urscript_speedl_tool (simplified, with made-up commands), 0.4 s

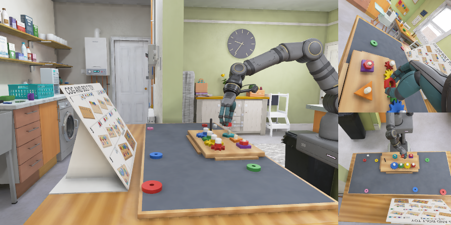R 221 157 838, -1 100 0, -62 0 -79, 23, tips 12 21 104, 17 56 105, 3 57 105. Base. Camera 265, 0 14 99, 100 -1 0

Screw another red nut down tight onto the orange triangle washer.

speedl(in_tool([0.000, 0.000, 0.000, 0.00, 0.00, 0.00]), a=5)
rq_move(230)
set_thumb([0.000, 0.000, 0.000])
set_index([0.000, 0.000, 0.000])
set_middle([0.000, 0.000, 0.000])
set_base([-0.093, 0.001, 0.000])
